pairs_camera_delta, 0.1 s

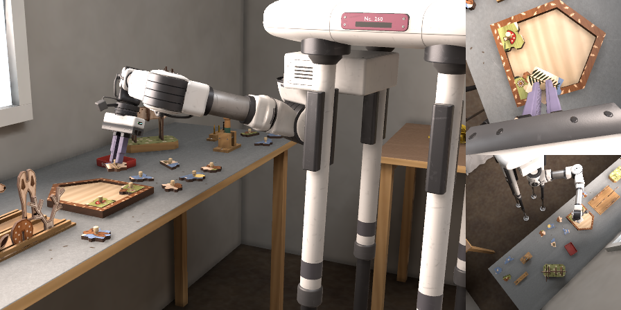R -320 10 1669, -19 98 -4, -85 -15 50, 10. Base. Camera 1385, 1 -97 -25

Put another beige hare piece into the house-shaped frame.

position x=-13 y=+8 z=-19 rotation rx=+0.0 ry=-9.1 rz=-2.4 grip=-10
